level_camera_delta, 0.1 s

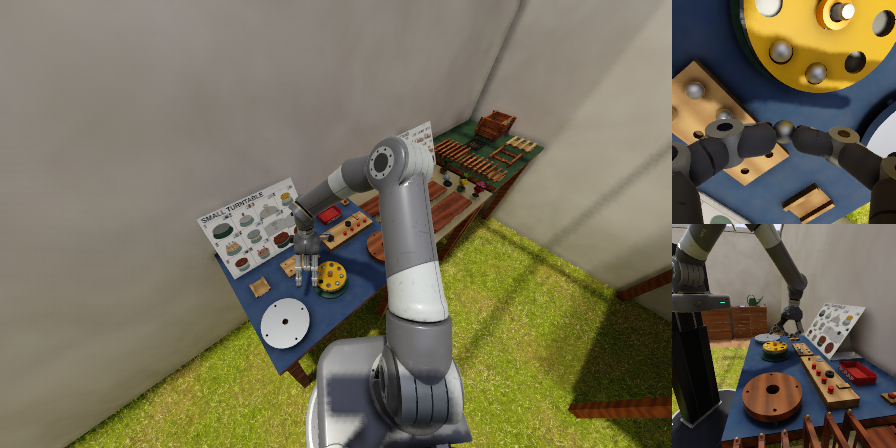R -110 810 494, -1 99 -14, -1 -14 -99, 11, tips 0 -18 158, 30 105 171, 0 17 159, -30 105 172. Base. Camera 1703, 0 75 66, 100 0 0

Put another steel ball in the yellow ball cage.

R549485497497504499489t500505497i500495502m500492496r500500500
